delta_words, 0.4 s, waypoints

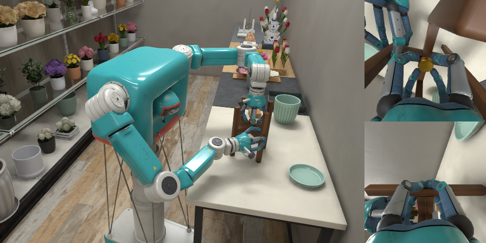R 338 641 1024, 94 1 34, -25 71 66, 25, tips 0 -7 121, 7 0 123, 0 31 122, -31 0 122. L 309 599 1109, -1 100 0, -98 -1 19, 35, tips 0 25 123, 24 0 123, 0 -24 122, -24 0 123. Base. Camera 763, 1 48 88, 100 -1 0

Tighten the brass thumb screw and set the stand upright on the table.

R up 1 tipaway 0 close 15t502519487i469506474m505460475r537509477 L right 0 ccw 52 open 1t500500500i501500500m500499501r499500501 B500500500
